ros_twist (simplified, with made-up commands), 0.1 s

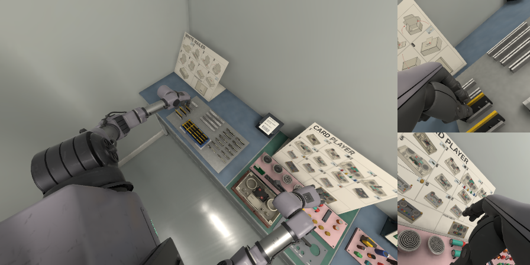R 619 -190 138, 34 -19 -92, 88 -27 38, 96, tips 15 -12 123, 26 105 124, 5 106 125, -16 106 122, -40 102 103. L 438 585 62, 2 0 -100, -100 -8 -2, 0, tips 14 -39 125, 21 -54 127, 5 -53 126, -11 -40 66, -27 -37 59. Base. Camera 193 51 869, 23 36 -90, 84 -55 0

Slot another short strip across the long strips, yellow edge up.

right_twist: {linear: {x: 0.000, y: 0.000, z: 0.000}, angular: {x: 0.00, y: 0.00, z: 0.00}}
right_gripper: {position: 0.096}
right_thumb: {thumb_x: 0.000, thumb_y: 0.000, thumb_z: 0.000}
right_index: {index_x: 0.000, index_y: 0.000, index_z: 0.000}
right_middle: {middle_x: 0.000, middle_y: 0.000, middle_z: 0.000}
right_ring: {ring_x: 0.000, ring_y: 0.000, ring_z: 0.000}
right_little: {little_x: 0.000, little_y: 0.000, little_z: 0.000}
left_twist: {linear: {x: -0.001, y: -0.001, z: 0.003}, angular: {x: 0.04, y: -0.19, z: 0.00}}
left_gripper: {position: 0.000}
left_thumb: {thumb_x: 0.009, thumb_y: -0.081, thumb_z: -0.032}
left_index: {index_x: -0.006, index_y: 0.036, index_z: -0.013}
left_middle: {middle_x: 0.000, middle_y: 0.031, middle_z: -0.017}
left_ring: {ring_x: 0.000, ring_y: 0.000, ring_z: -0.015}
left_little: {little_x: 0.004, little_y: -0.001, little_z: -0.020}
cmd_vel: {linear: {x: 0.000, y: 0.000}, angular: {z: 0.00}}
